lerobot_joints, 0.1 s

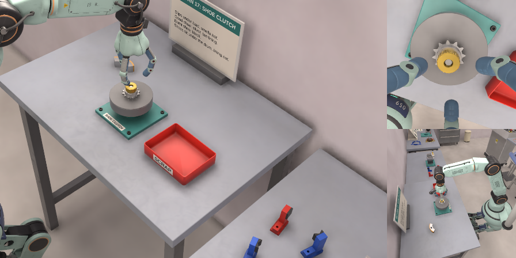R joints -7 12 81 -1 75 84, 490 60 166, 0 1 -100, 24 -97 -1, 59, tips 0 -37 147, 33 19 147, -33 19 147. Torso joints 145. Base. Camera 37 -1048 1155, 37 60 -71, 88 -46 6
{"j1.pos": -7.2, "j2.pos": 12.4, "j3.pos": 80.9, "j4.pos": -1.1, "j5.pos": 75.3, "j6.pos": 83.5, "grip.pos": 42, "thumb_x.pos": 0.0, "thumb_y.pos": -37.2, "thumb_z.pos": 146.7, "index_x.pos": 32.7, "index_y.pos": 18.8, "index_z.pos": 146.7, "middle_x.pos": -32.6, "middle_y.pos": 18.8, "middle_z.pos": 146.7, "t1.pos": 145.3, "forward.pos": 0.0, "left.pos": 0.0, "turn_left.pos": 0.0}

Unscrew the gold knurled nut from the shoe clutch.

{"j1.pos": -7.0, "j2.pos": 12.4, "j3.pos": 82.0, "j4.pos": -1.1, "j5.pos": 74.0, "j6.pos": 108.4, "grip.pos": 42, "thumb_x.pos": 0.0, "thumb_y.pos": -37.4, "thumb_z.pos": 146.8, "index_x.pos": 33.0, "index_y.pos": 18.9, "index_z.pos": 146.7, "middle_x.pos": -32.9, "middle_y.pos": 18.9, "middle_z.pos": 146.7, "t1.pos": 145.3, "forward.pos": -0.2, "left.pos": 0.0, "turn_left.pos": 0.0}
